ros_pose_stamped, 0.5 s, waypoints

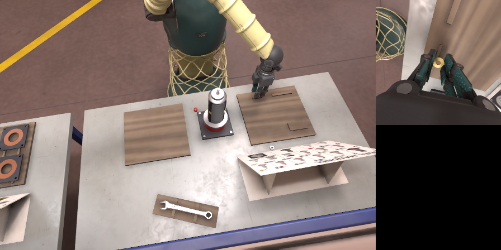R 606 210 75, 1 -1 -100, 100 6 1, 22. Base. Camera 1200 -153 993, -46 1 -89, 13 99 -6
pose: {position: {x: 0.6059, y: 0.2102, z: 0.0745}, orientation: {x: 0.686, y: 0.728, z: 0.002, w: 0.007}}
gripper: {position: 0.0222}
base: {forward: 0.0000, left: 0.0000, turn_left: 0.000}

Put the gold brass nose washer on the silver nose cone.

pose: {position: {x: 0.6430, y: 0.1286, z: 0.1907}, orientation: {x: 0.415, y: 0.910, z: 0.000, w: 0.004}}
gripper: {position: 0.0174}
base: {forward: -0.0002, left: 0.0001, turn_left: 0.000}
